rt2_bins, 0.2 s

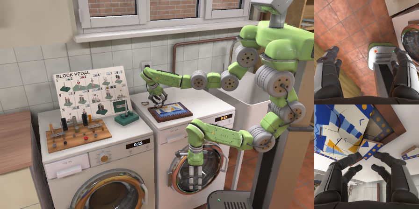R 559 -360 907, -29 -38 -88, 90 -41 -12, 26, tips 18 -19 147, 18 23 146, -18 19 146, -18 -19 146. L 380 257 811, 0 0 -100, 0 -100 0, 126, tips 18 74 147, 18 -74 147, -18 -74 147, -18 74 147. Base. Camera 496 1141 1603, 5 -90 -43, -100 -5 -1

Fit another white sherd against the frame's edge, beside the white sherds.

0 128 128 124 131 127 127 208 128 128 128 128 128 128 128 128 128 128 128 128 128 128 128 128 128 128 0 128 128 128 128 128 128 128 128 128 128 128 128 128 128 128
